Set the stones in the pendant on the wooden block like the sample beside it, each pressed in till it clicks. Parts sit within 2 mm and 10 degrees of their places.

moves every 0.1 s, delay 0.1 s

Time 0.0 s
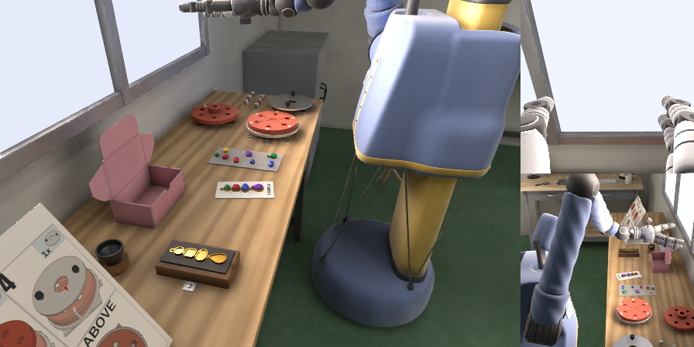C531 R455525532402507519520511597152t500408677i515590678m485590678e576441580

R501499499
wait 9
B499503504
B495512515
B490524530
B486535544
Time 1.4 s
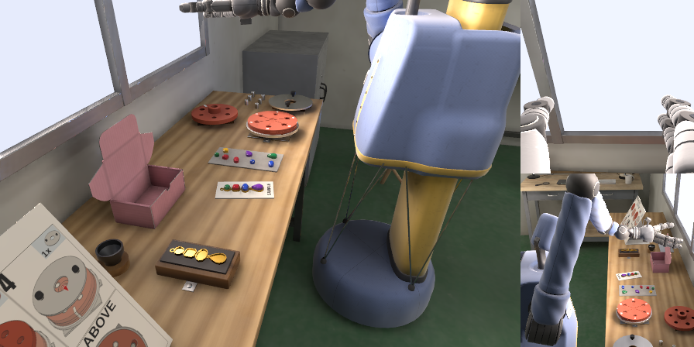C531 R457525524402507516517512598152t500408677i515590678m485590678e576441572

B482544556
B478552565
B475556571
R502498501 B474558574
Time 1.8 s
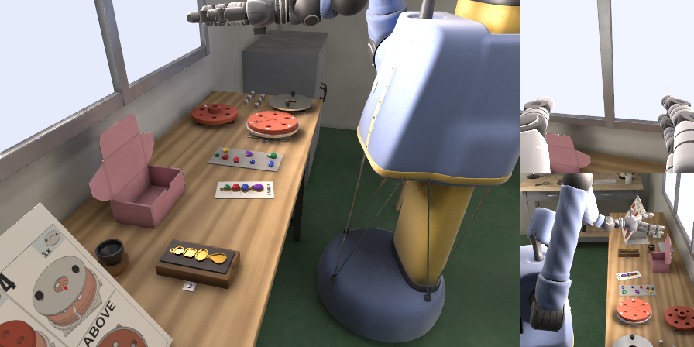C531 R470526472400507499500511599152t500408677i515590678m485590678e579441538

B475557573
B476554568
B479547560
B484539549
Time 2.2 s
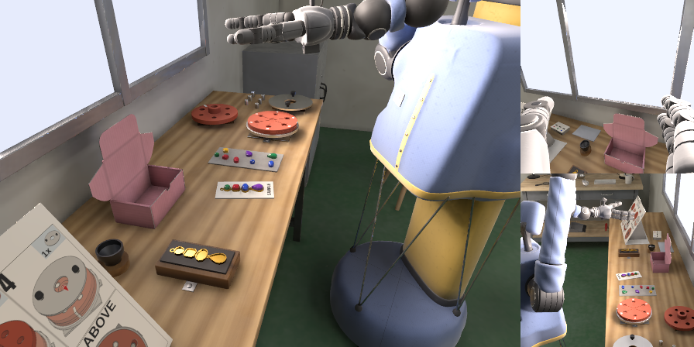C531 R497526414403507479480511597152t500408677i515590678m485590678e590441504

B488529536
B493518522
hold
hold
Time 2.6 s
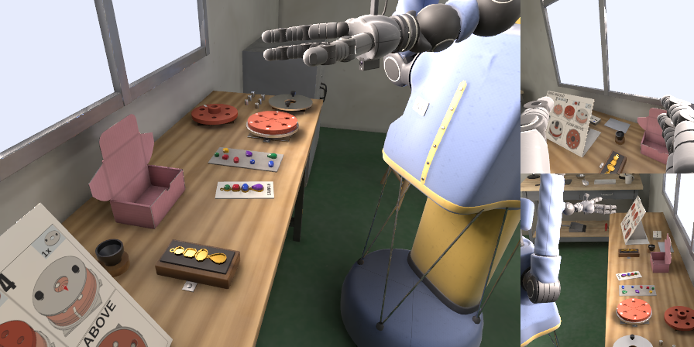C531 R513525391405507470471511595152t500408677i515590678m485590678e595441492

hold
hold
hold
R497503506499500500500t500507500i500494500m500494500
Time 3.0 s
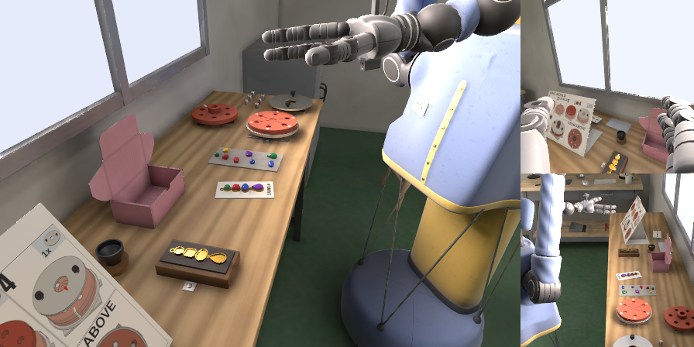C531 R513525392405507470470511595152t500408677i515590678m485590678e595441492

R490509515498500498500t500512500i500488500m500488500
R482515525494500494500t500511500i500489500m500489500
R478519532489501490500t500509499i500490499m500490499
R477520535483502485500t500507499i500489499m500489499e460499538
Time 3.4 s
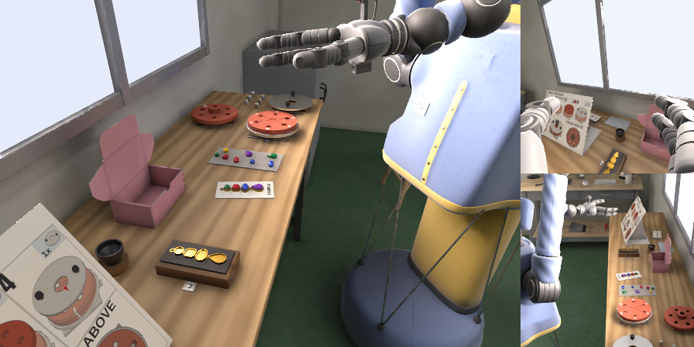C531 R507530399405510469471519594135t500420677i515578679m485578679e585441500

R478521534478504480500t500506500i500489500m500489500e454500548
R481519532476506478500t500506500i500488500m500488500e451503552
R483518529475507478500t500507500i500488500m500488500e453507552
R486518527475509478500t500508500i500488500m500488500e456510550
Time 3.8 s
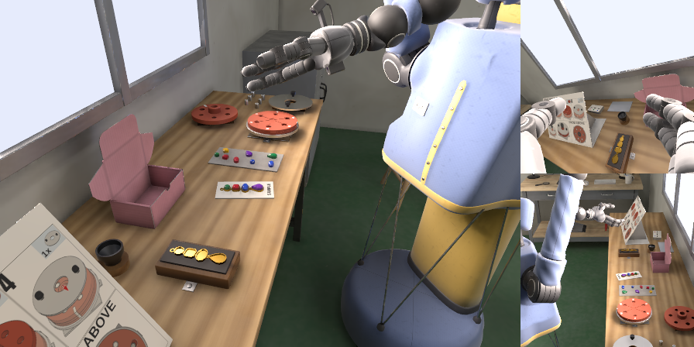C531 R498540414409527469488555583112t500429677i515563678m485563678e566442520

R487517526475510478500t500508500i500488500m500488500e459512549
R488518525475512478500t500509500i500488499m500488499e462514547
R488518526476513478500t500509500i500488493m500488493e464517546
R489519526477514479500t500510500i500488488m500488488e466518544
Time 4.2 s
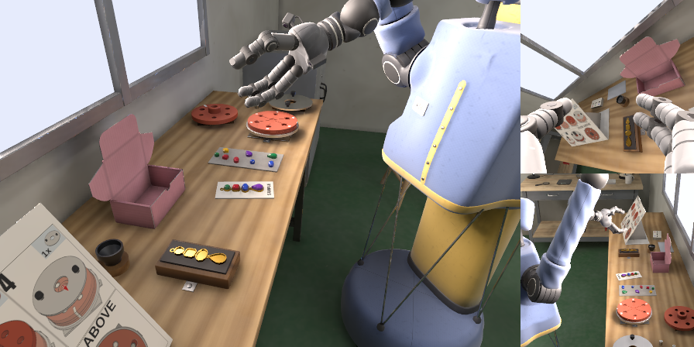C531 R492549425415544469522581555086t500439677i515548677m485548677e551447540

R490520527478515479500t500509500i500487484m500487484e468520543
R491520526479517479500t500510498i500489489m500489489e471521540
R491520526480519479500t500512490i500490494m500490494e473522539
R491520525481520479500t500512486i500491499m500491499e475522536
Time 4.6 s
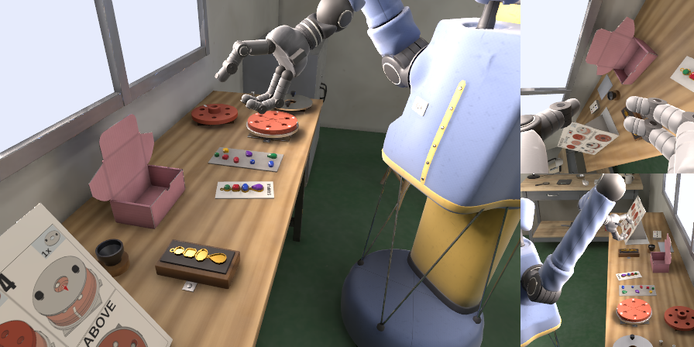C531 R487558437424559471556581518057t500452675i515532661m485532661e539455557

R490521526481521479500t500512486i500489500m500489500e476524536
R490521526482522480500t500510491i500495500m500495500e478524533
R491522526484523481500t500508496i500495500m500495500e479525531
R491522525485524481500t500506499e481524527
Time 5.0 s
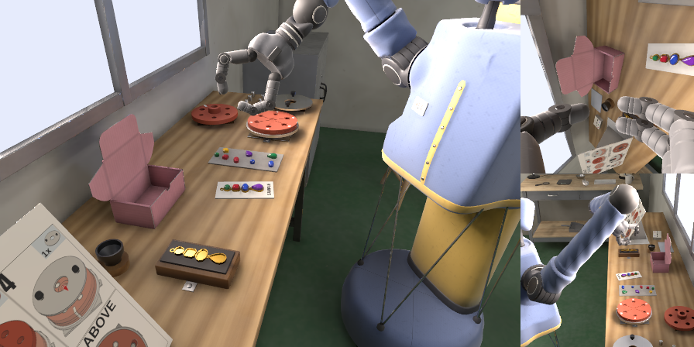C531 R482568449436573475577559476032t500468659i515522660m485522660e530465571

R490522525486525481500t500505500e482524526
R490521525487527482500t500507500e483523523
R490523526488528482500t500506500e484524521
R490523525490528483500t500505500
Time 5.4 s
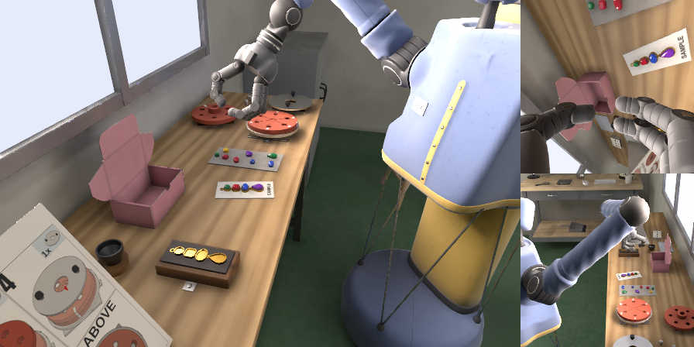C531 R478578460449584480572529436022t500475659i515519660m485519660e524474581

R489522525492529483500t500502499i500498499m500498499
R490521524494529483500t500502500i500499500m500499500
R490521524495529483500e487520508
R489523525497530483500i500501500m500501500e487519506
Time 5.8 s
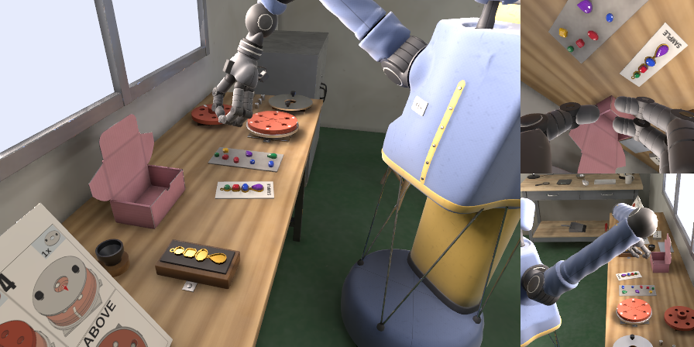C531 R474589471465593488542504409017t500479659i515518660m485518660e518483586

R488524526498531484500e486522507
R488527528499530484500e485525507
R487529530501526485500e485525507
R486529531502520486500e486525507
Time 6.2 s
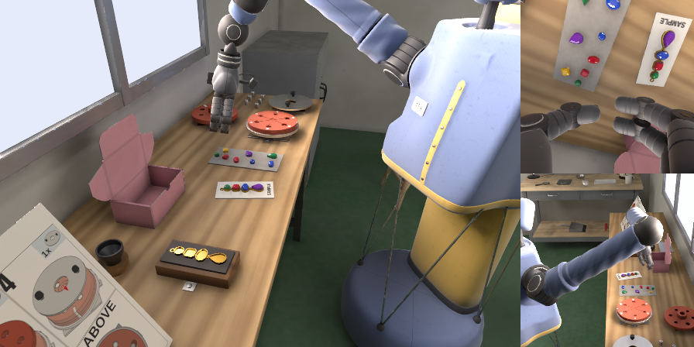C531 R469600484486599496498496400017t500479659i515519660m485519660e512493589

R487529530503514488500e487524506
R491524522502508492500e491518506
R495517514
R498507507
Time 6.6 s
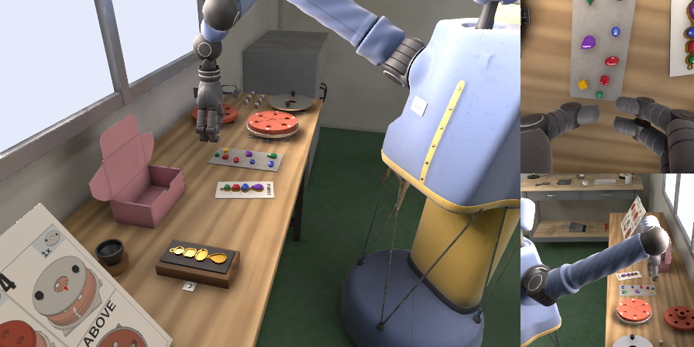C531 R464612495501600500480500402018t500479659i515519660m485519660e509500592

hold
hold
hold
hold
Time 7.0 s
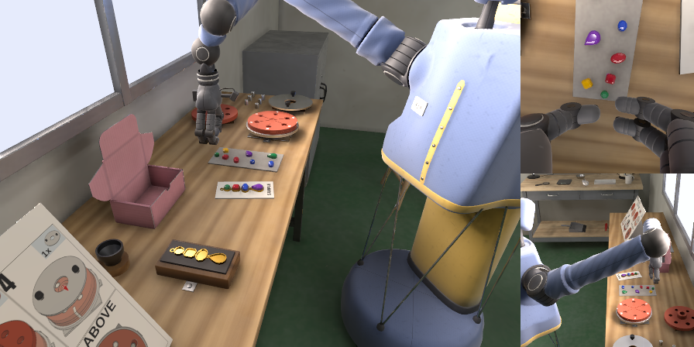C531 R463614496500600500480500402018t500479659i515519660m485519660e509500592

hold
R502498499
R503497498
hold
hold
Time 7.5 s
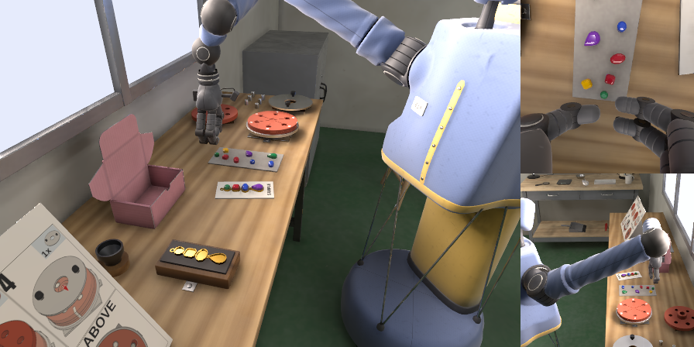C531 R464613496500600500480500402018t500479659i515519660m485519660e509500592

hold
R501506500500501500500
R500514501500502500500
R499523503500502500500
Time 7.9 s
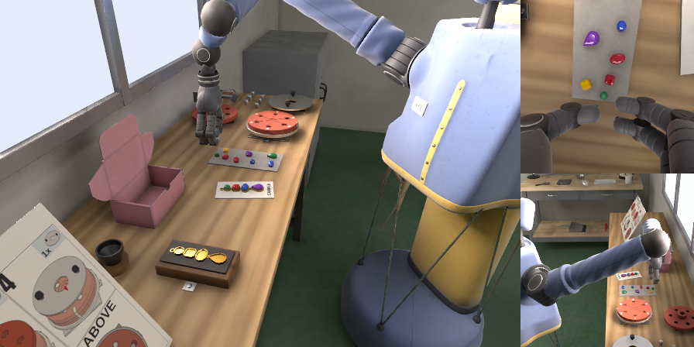C531 R463617496500600500479500402018t500479659i515519660m485519660e508502592

R499526504500503500500
R501523503e494513503
R501516501
R502508500
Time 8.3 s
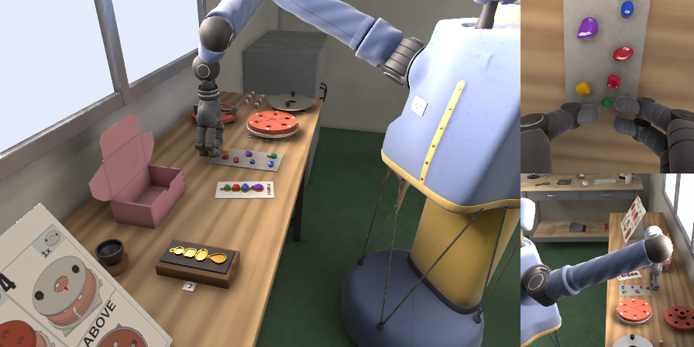C531 R463626498501600500476500403018t500479659i515519660m485519660e505507593

hold
hold
hold
R501499499t500505500i500495500m500495500
R501500499
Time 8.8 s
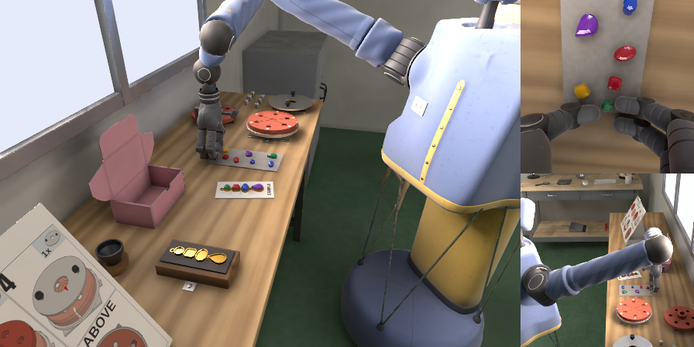C531 R463627498500600500476500403017t500480659i515519660m485519660e505508593

Rt500505500i500495500m500495500
Rt500504500i500495500m500495500
Rt500499500i500499500m500495500
Ri500500499m500495500
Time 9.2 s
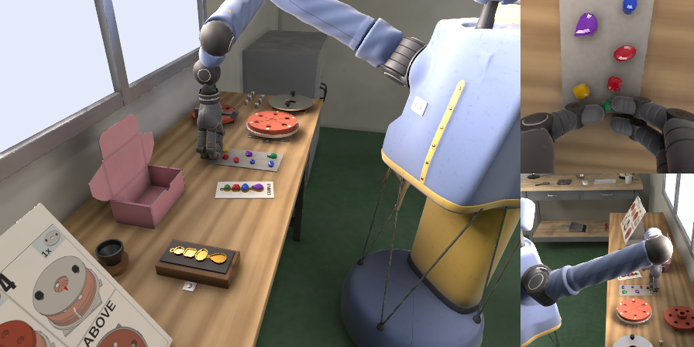C531 R463628498500600500476500403007t500484660i515515661m485513660e505508593

Ri500500499m500495500
Rt500503498i500498499m500500499
Rt500504498i500496499m500500499
Rt500501500i500500501
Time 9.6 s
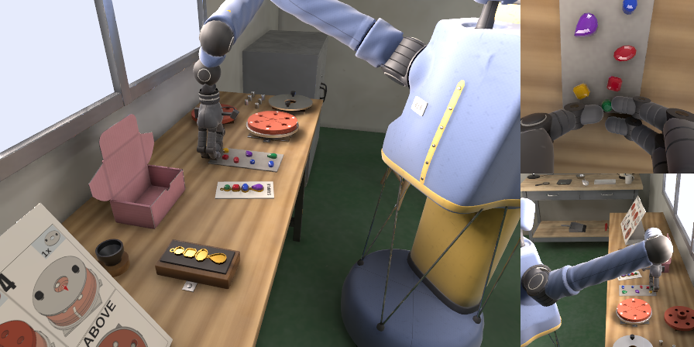C531 R463628498500600500476500403005t500484659i515515660m485509660e505508593

Rt500502499i500498499m500498500
Rt500503498i500497498m500497499
hold
hold
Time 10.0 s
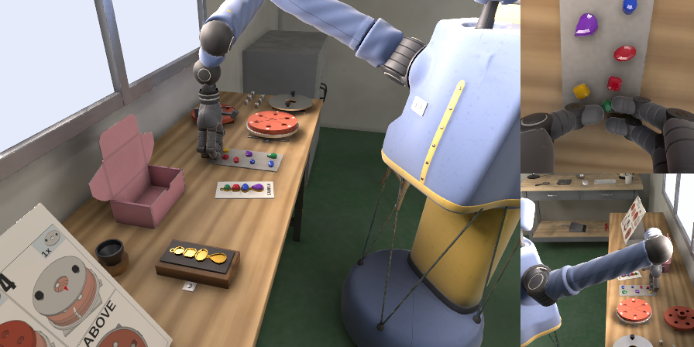C531 R463628498500600500476500403004t500484659i515515660m485507659e505508593

R501491499m500499500
R502483496500500501500t500503499i500496498
R505474489499500504500
R508470483498500508500e508485499
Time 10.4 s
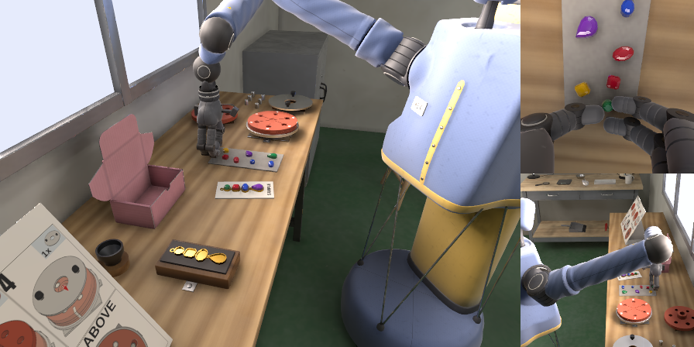C531 R463623496499600500476499403003t500485659i515515660m485506659e506505593

R509470478497500514500e510483502
R510472475495499518500e510485504
R511474473494499521500
R511476473493499522500
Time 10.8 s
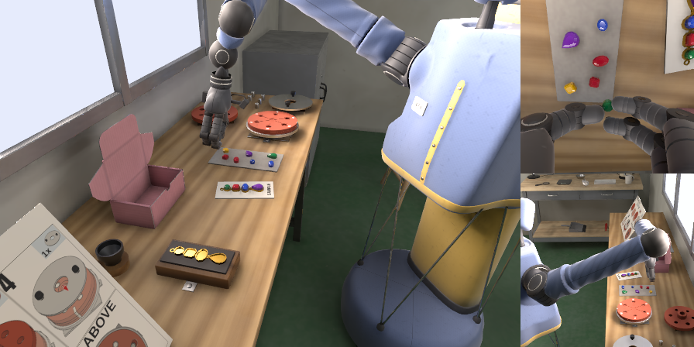C531 R466611487478597494478489403003t500485659i515515660m485506659e511497593

R510478471492498522500
R509480471491498522500e504491495
R509480470490498522500e502491491
R509481470489498521500e500494487
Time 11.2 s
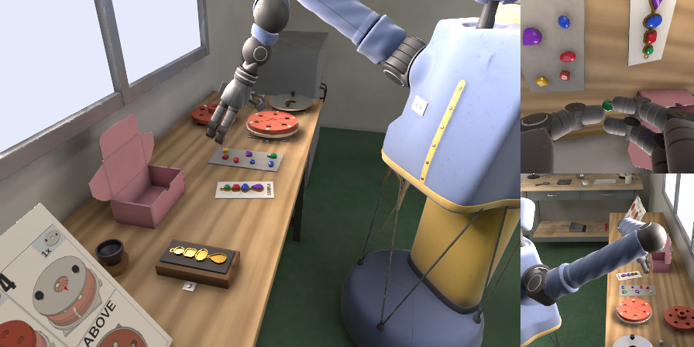C531 R469602474448584482487472405003t500485659i515515660m485506659e513492590

R508483471490498520500
R506484472491498517500
R504485471493497511500
R502485470495497504500e497499486
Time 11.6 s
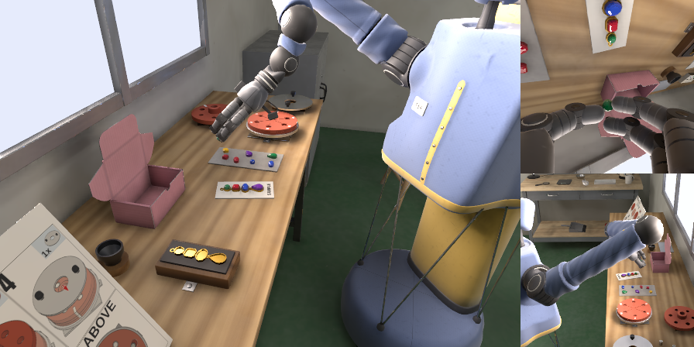C531 R471595462429564470499457410003t500485659i515515660m485506659e511490581

R499484463499497496500e498496484
R497483454502497488500e497496478
R493487444505497482500e494499467
R490492438508496480500e491502454
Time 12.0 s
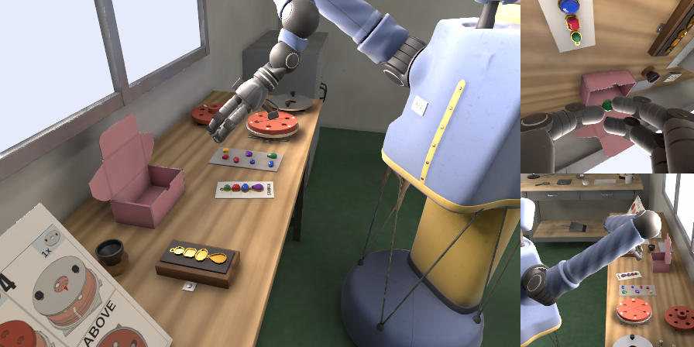C531 R470589444437571468498457410003t500485659i515515660m485506659e510487568

R488500437509496479500e488507441
R488506439510497479500e488511433
R489511444510497481500e491514428
R490514448510497483500e495517426
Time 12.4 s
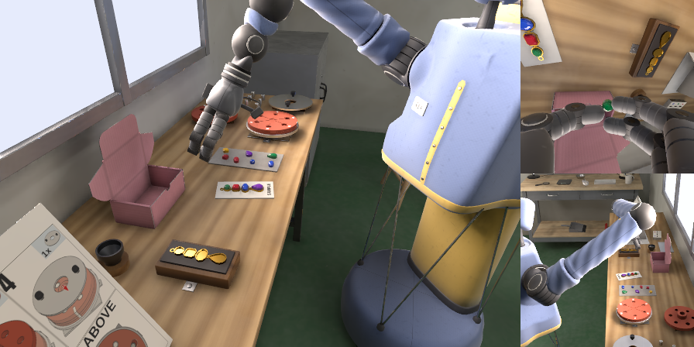C531 R465591418464590477491472404003t500485659i515515660m485506659e507490539

R490515454510498484500e499519426
R491515459509499486500e503520427
R491516463509499488500e508522426
R492517464508499490500e511526427
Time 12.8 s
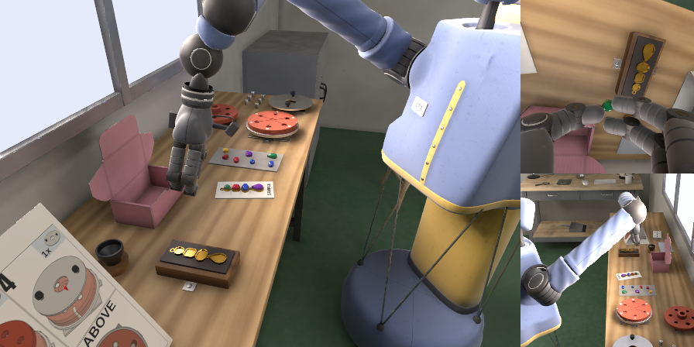C531 R461598400487599491489489401003t500485659i515515660m485506659e508497508

R493518464506499492500e514528428
R494518466505500494500e517529433
R495515473503500497500
R497513481
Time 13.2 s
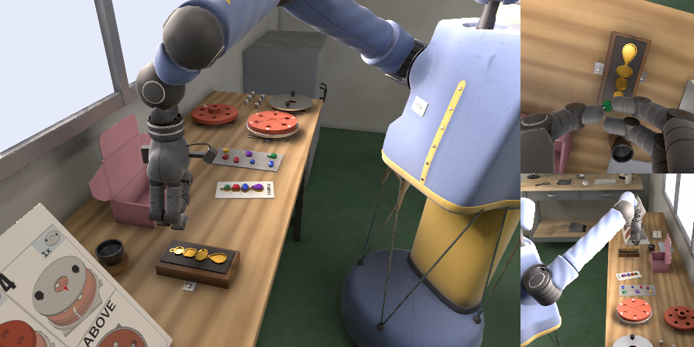C531 R458606385500600499490499401003t500485659i515515660m485506659e514508481

R499506492
hold
hold
R501499500
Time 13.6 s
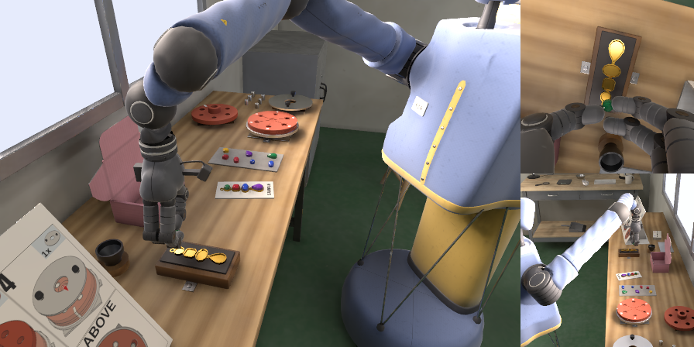C531 R457609382500600500490500401003t500485659i515515660m485506659e515510478

hold
hold
R501499501
R501499501
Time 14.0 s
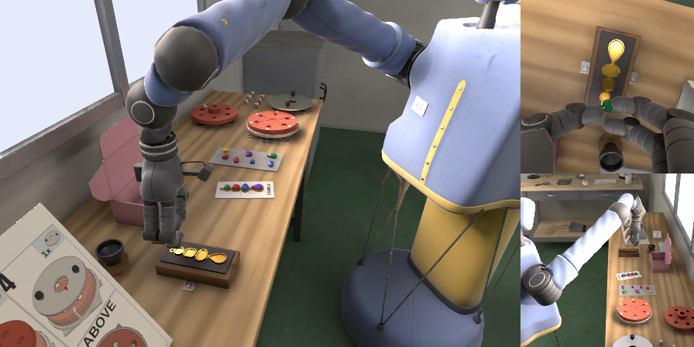C531 R457609382500600500490500401003t500485659i515515660m485506659e515510478

hold
hold
R500507501
R500515501
